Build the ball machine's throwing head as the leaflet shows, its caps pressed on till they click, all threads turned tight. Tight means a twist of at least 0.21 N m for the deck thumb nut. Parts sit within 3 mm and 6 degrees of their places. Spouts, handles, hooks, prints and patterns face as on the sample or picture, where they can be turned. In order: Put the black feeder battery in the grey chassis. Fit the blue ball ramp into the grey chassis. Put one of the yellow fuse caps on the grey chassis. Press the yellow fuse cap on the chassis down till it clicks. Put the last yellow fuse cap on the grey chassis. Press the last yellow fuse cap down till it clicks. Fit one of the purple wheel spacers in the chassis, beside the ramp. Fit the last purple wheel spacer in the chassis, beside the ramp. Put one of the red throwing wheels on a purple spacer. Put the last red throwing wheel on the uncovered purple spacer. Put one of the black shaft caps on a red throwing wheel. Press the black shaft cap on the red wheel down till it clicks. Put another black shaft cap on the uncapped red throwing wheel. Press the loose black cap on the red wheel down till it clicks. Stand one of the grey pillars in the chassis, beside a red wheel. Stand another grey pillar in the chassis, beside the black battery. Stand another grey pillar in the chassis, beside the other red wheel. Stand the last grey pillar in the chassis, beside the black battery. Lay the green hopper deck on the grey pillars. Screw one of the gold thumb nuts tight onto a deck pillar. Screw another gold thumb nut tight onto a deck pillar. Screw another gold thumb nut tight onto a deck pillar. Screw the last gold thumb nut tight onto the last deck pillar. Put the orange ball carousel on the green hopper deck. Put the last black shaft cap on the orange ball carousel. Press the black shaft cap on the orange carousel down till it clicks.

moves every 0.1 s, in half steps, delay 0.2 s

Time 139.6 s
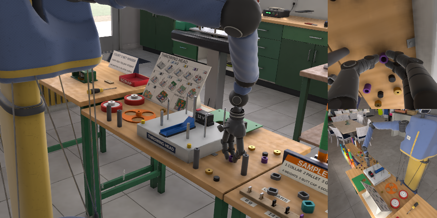C522 R577686608500600501464500593013t500482676i515517678m485518677e552532526

R488398507
R478388509e484462469
R469388514e487464477
R455396521498500502500e491470484
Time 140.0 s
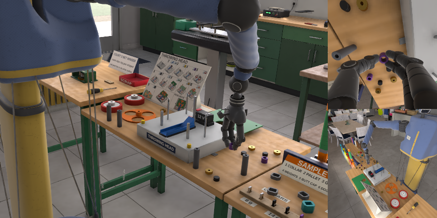C522 R574666609501600501464499593013t500482676i515517678m485518677e549525519

R441402527
R426420532
R412434539
R400454544498502502500
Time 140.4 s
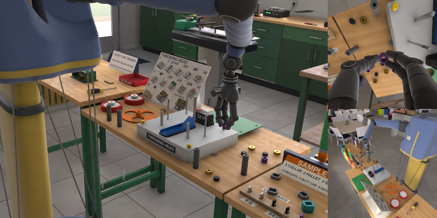C522 R564649614501600501464500593013t500482676i515517678m485518677e547520516

R395470548e524494537
R392488546e529496548
R396504546
R416528535
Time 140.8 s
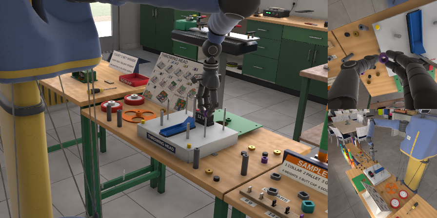C522 R540643624501600500465500594013t500482676i515517678m485518677e552518523

R443544523
R471546510
R486534503
R496516500
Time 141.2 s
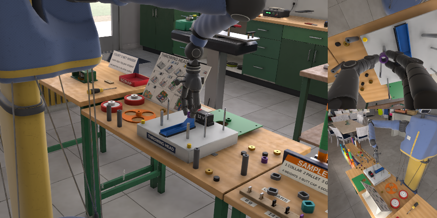C522 R530651628500600499465500594013t500482676i515517678m485518677e557523533

hold
hold
hold
hold
R496500500
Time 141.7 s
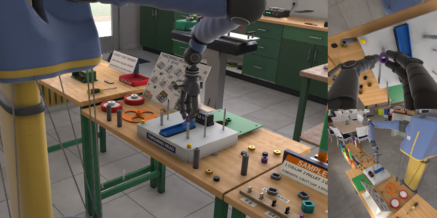C522 R530653628500600500465500594013t500482676i515517678m485518677e557524533

R494504500
R494506500
R496506500
R498506500
R498506500
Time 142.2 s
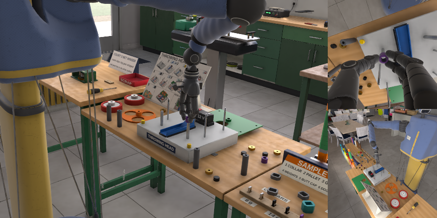C522 R530654628500600500465500594013t500482676i515517678m485518677e557525534

R498506500
R498506500
hold
hold
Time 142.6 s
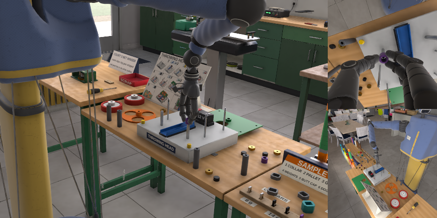C522 R530656628499600500465500594013t500482676i515517678m485518677e557526534

hold
R496514500
R496530500e500510508
R498544500
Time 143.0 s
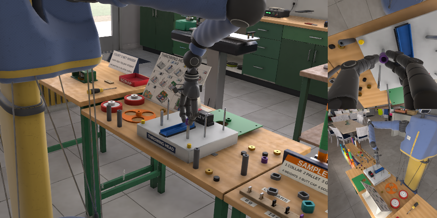C522 R530657628500600500465500594013t500482676i515517678m485518677e557527534

R498546500
R496548500
R496546500
R496538500
